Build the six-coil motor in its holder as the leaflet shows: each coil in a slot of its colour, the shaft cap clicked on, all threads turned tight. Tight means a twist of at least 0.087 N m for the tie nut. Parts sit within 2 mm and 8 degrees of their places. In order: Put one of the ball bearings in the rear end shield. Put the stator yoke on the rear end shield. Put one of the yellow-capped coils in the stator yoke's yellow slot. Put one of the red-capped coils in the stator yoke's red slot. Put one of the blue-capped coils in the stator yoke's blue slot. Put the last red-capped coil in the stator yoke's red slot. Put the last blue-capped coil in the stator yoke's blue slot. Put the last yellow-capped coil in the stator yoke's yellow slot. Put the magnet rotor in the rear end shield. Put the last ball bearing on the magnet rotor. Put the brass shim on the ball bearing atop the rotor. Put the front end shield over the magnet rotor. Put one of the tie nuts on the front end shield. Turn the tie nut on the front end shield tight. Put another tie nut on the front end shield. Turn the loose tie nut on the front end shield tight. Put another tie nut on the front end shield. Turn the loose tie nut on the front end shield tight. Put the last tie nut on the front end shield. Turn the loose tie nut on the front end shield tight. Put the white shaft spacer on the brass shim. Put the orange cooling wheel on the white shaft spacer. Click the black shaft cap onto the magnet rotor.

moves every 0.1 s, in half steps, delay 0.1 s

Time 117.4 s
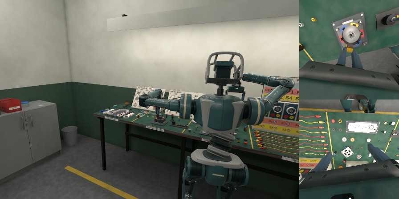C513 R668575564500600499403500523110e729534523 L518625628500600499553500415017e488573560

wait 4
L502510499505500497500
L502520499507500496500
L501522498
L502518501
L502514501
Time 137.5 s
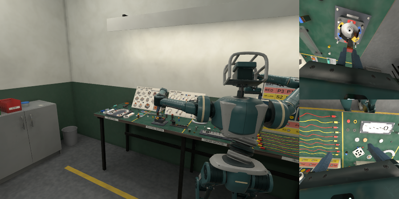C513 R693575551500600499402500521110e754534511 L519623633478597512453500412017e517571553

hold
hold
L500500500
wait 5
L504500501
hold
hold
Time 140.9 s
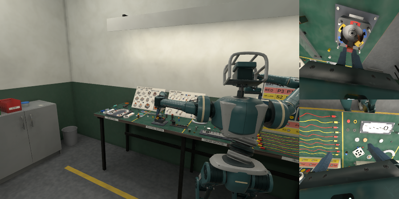C513 R693575551500600499402500521110e754534511 L518631636479597513452502413017e518573555

L505500497
L504500499
L504500501
L503500503
L501500502
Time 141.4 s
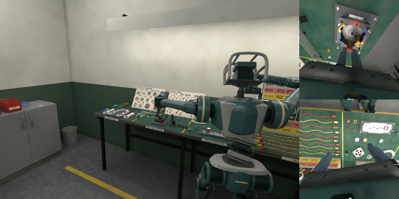C513 R693575551500600499402500521110e754534511 L518631636478597513452501412017e518573555

hold
L500500500
hold
hold
L502510501
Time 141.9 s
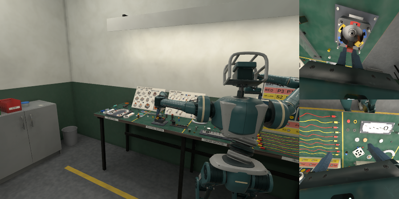C513 R693575551500600499402500521110e754534511 L518631636479597513452501412017e518573555

L500522500
L500528500
L500528500
L502522501
L502514499
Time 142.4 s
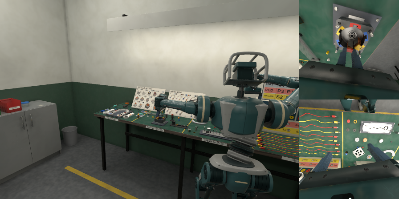C513 R693575551500600499402500521110e754534511 L518636636479597513452501412017e518574555

L502508499
hold
hold
hold
L502502499499500498510
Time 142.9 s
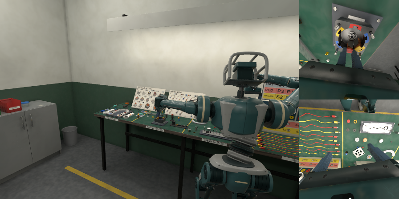C513 R693575551500600499402500521110e754534511 L518637636478597513452501412017e519575555

L502502499499500498505
hold
L497502497
L499494498
L499480498
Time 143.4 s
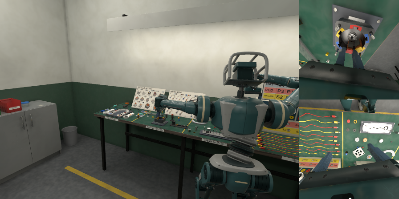C513 R693575551500600499402500521110e754534511 L519637636479597513452501412021e519575555

L499460498
L501440498
L500436500
L500446500
L498464499
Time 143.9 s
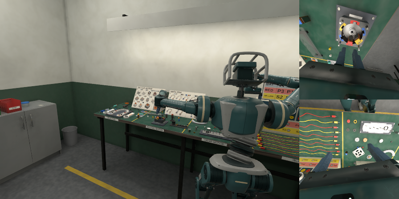C513 R693575551500600499402500521110e754534511 L519625635479597513452501412022e518572555

L500484500
hold
hold
hold
R507516512500510500487
R515532525500522500468 L500500500
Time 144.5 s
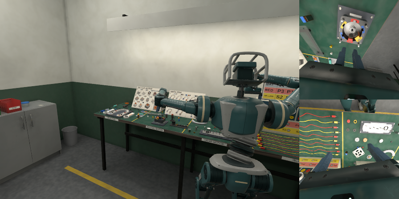C513 R693576551500600499402500522110e754534511 L519622635479597513452501412022e518571555

R520544537500530500500
R524548540500534500464
R525550543502536501500
R525550543502536501463
R525550543500536500500e501512511
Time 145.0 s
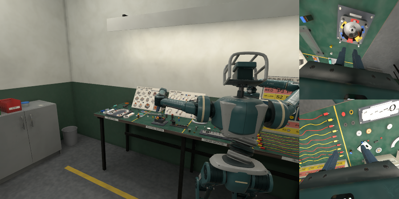C513 R699588561500600499413500549065e756538514 L519622635479597513452501412022e518571555

R525552543500536500469 Le501492498
R523550542502536501500
R523550542502536501500
R524550545502536501500 L500500500
R524552545500536500500
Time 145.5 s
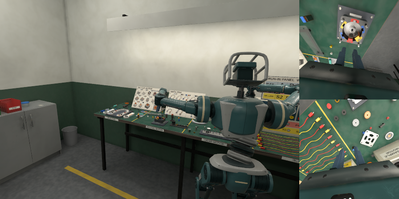C513 R705601573499600499434500575030e756543517 L519622635479597513452501412022e518570555

R525552543501536498500
R523550542502536499500
R523550542502536501500e494512519
R525550543502536501500
R524552540500536500500
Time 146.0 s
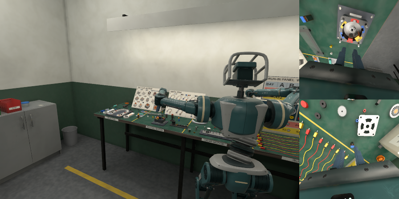C513 R712615584500600500462500593030e755547523 L518622635479597513452501412022e518570555

R521554535500534500500
R514560525502522501500
R507564512
R501556502
R500542500
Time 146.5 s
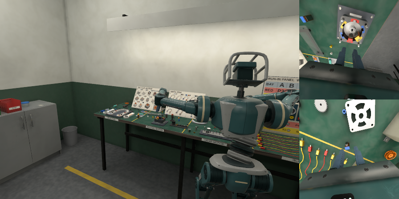C513 R716631590500600500481500598030e754554529 L519622635479597513452501412022e518570555

R500522500
R500508500
hold
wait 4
R504512493498500499496
R506524485e503502497
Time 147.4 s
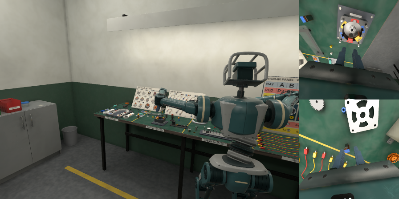C513 R716635590500600500481500598030e754556530 L518622635479597513452501412022e518570555

R506530487500502500500
R504522495
R501514498
hold
hold
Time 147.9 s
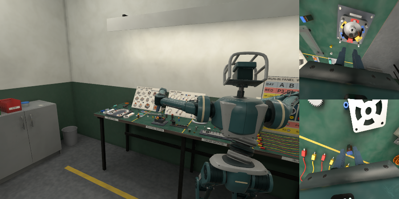C513 R717640588500600500482500598026e754557530 L519622635479597513452501412022e518570555

R500500500500500500482
hold
hold
hold
hold
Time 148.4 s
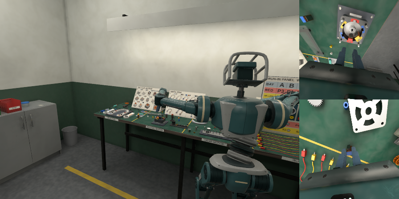C513 R717640588500600500482500598017e754557530 L518622635479597513452501412022e518570555

hold
R500482500
R500460500
R500434500
R500418500
R500408500
R500412500e496462486
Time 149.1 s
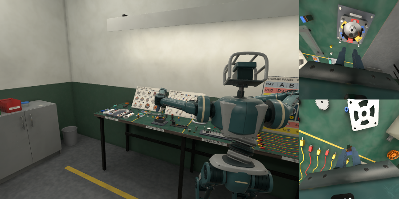C513 R717631588500600500482500598017e755553527 L518622635479597513452501412022e518570555

R500428500
R500448500
R500472500
hold
hold
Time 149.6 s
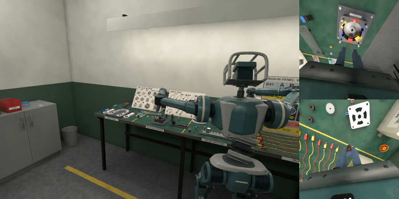C513 R717611588500600500482500598017e754546524 L518622635479597513452501412022e518570555

hold
R500500500 B501502503
B501507512
B502514526
B503521539
B504527550
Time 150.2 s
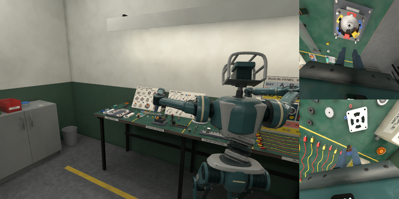C513 R711612592499600500478500598017e750547530 L511622632479597512455501411022e513570552

B505532557
B505534561
B505534562
B504532559
B504529553
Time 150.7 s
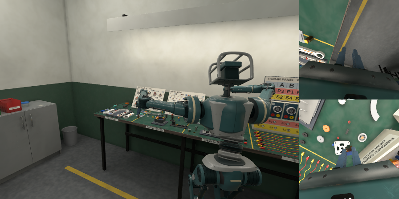C513 R671612610500600500459500591017e723546558 L467622609477597507474501403022e486570530

L502500501499500502500 B503524543
L502498501 B502517532
B501509518
B502504509
B505506514
